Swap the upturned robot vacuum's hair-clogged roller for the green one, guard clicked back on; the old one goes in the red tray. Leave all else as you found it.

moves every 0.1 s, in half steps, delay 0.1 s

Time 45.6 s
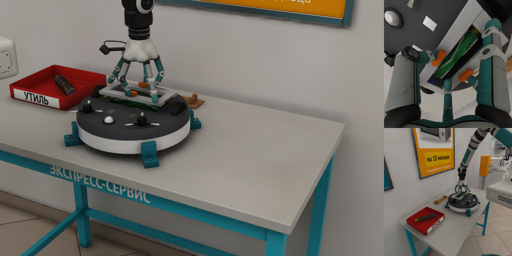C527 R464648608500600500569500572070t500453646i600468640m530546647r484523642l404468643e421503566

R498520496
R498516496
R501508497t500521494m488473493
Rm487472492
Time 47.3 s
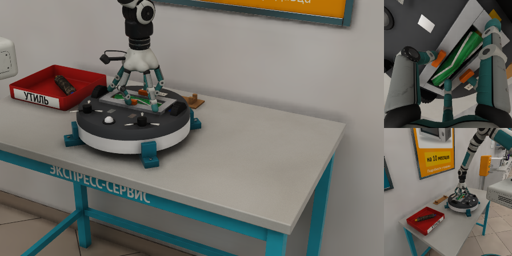C527 R464654608499600501569500572070t500454646i600468640m530547646r484523642l404468643e423507567

R502492499
hold
hold
R499498498500500500500
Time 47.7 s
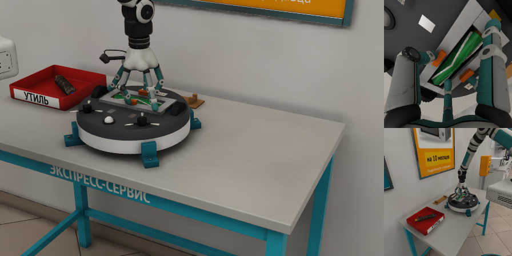C527 R464653608500600500569500572070t500454646i600468640m530547647r484523642l404468643e423506567

hold
hold
R501498497
R499498498500500500500
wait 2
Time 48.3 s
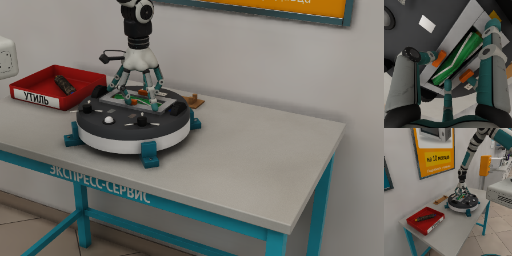C527 R464653608500600500568499573070t500455646i600468640m529548647r484523642l404468643e423506567

Rt500520493m487473494
Rt500514496m490481497l497499498
Rt500504499m497494500l499500499
Rt500499500m500501500l499500500
Rr499501500
Rm500501500
Rt500500499m501500500r499502500
Rt500497500i502499499m503502500r497505501l498499499
Rt500492500i506498496m506504500r492511503l493498495
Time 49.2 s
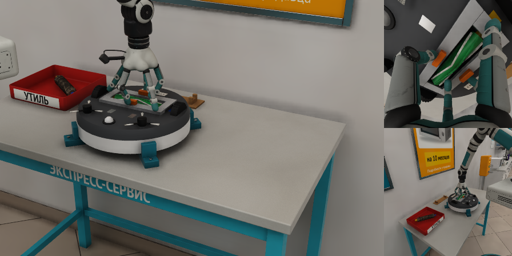C527 R464653608500600500568500573074t500452646i600468640m530550647r483523642l404468642e423506567

Rt500489501m508506500r487518504l491497494
Ri509497492m506504500r486519503l488497491
Ri507498494m503501500
Rt500499500i507498494m501499500l492498493
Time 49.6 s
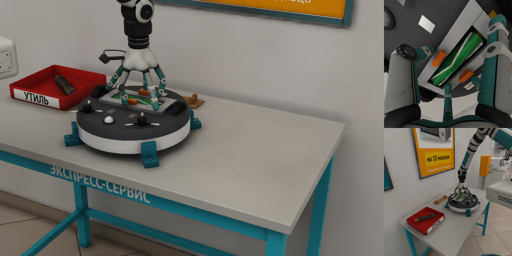C527 R464653608500600500569500573100t500442647i605466636m538555647r471540646l396466637e423506567

R501494497m500498500
R503476496500502500500i503499497m499497500r498502501l497499497
R502456495
R495444489503500496500m498497500r499501500
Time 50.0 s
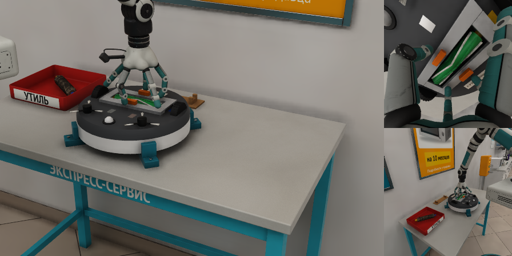C527 R464652608500600500569500572106t500441647i612464630m538553647r466547646l388464630e422505567

R484438481507500492500
R471428470513500486500m498497500
R461420459519500484500
R457416455521500480500m498497500
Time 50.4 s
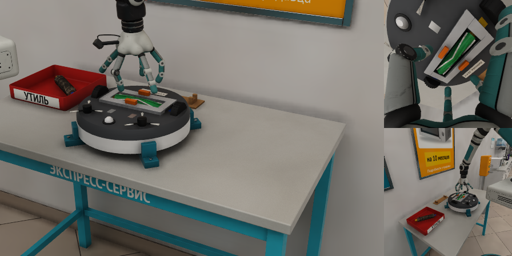C527 R460636604508599507569489572104t500441647i613463629m536550647r465548646l387464629e411489555

R458422457520500481500
R467440465515500486500
R479460477509500491500
R492482488504500495500
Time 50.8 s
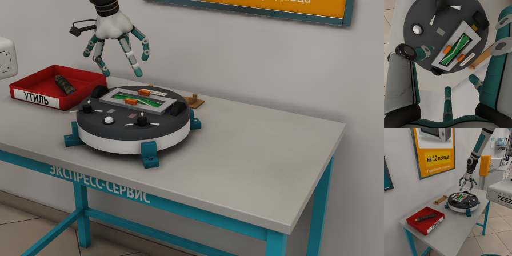C527 R453623597519596519567473569102t500441647i613463629m535548647r465548646l387464629e399479544

hold
R501500497
hold
hold
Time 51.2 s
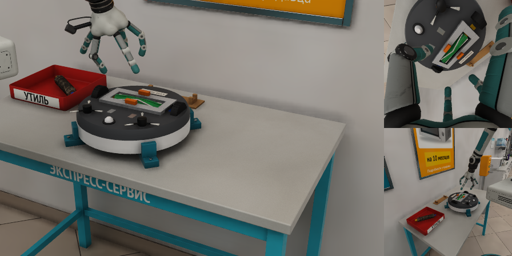C527 R452620596521595521566470569102t500441647i613463629m535548647r465548646l387464629e397477541

hold
hold
hold
hold
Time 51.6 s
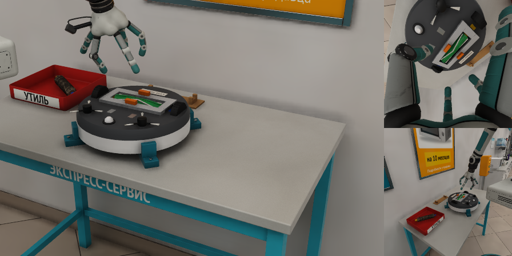C527 R452620596521595521566470569102t500441647i613463629m535548647r465548646l387464629e397477542

hold
hold
hold
hold
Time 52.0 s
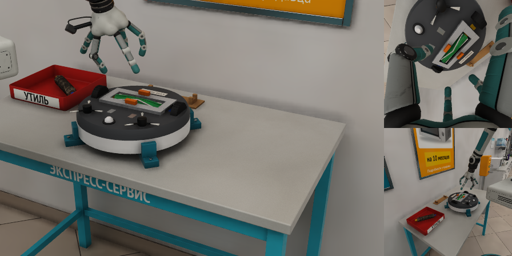C527 R452620596521595521566470569102t500441647i613463629m535548647r465548646l387464629e397477542

done
